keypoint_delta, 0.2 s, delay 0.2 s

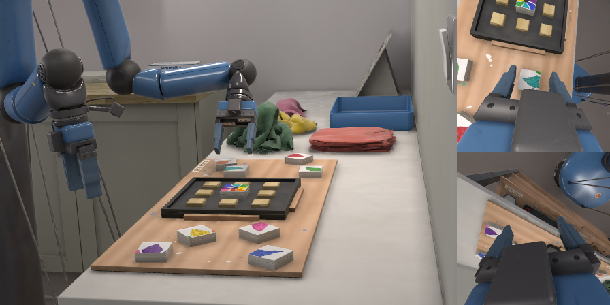R -288 346 1327, 10 99 -3, -50 7 86, 94. L -7 377 1762, -14 74 -66, -98 0 21, 70. Base. Camera 459, -1 22 98, 100 5 0

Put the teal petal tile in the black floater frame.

R499507500 L500507500 B500500500
